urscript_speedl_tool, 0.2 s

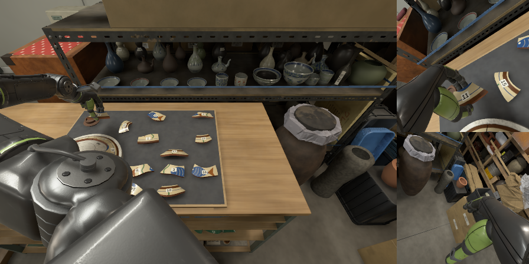R 470 229 -114, 0 100 0, 71 0 70, 96, tips 15 -12 123, 21 106 124, 4 106 125, -13 107 122, -28 104 102. L -440 482 577, 2 100 -5, 13 -5 -99, 36, tips 15 -21 124, 24 -72 126, 6 -73 125, -9 -40 59, -21 -39 54. Base. Head 46 46. Camera 592, 0 72 70, 100 0 0

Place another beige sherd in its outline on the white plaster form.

speedl(in_tool([-0.002, -0.002, 0.000, 0.00, 0.00, 0.00]), a=5) # right
rq_move(0) # right
set_thumb([0.000, 0.000, 0.000]) # right
set_index([0.000, 0.000, 0.000]) # right
set_middle([0.000, 0.000, 0.000]) # right
set_ring([0.000, 0.000, 0.000]) # right
set_little([0.000, 0.000, 0.000]) # right
speedl(in_tool([-0.001, 0.006, -0.064, 0.00, 0.00, 0.00]), a=5) # left
rq_move(199) # left
set_thumb([0.000, 0.000, 0.000]) # left
set_index([0.000, 0.000, 0.000]) # left
set_middle([0.000, 0.000, 0.000]) # left
set_ring([0.000, -0.005, -0.008]) # left
set_little([0.000, -0.003, -0.006]) # left
set_base([0.000, 0.000, 0.00])
set_head([0.00, 0.00])
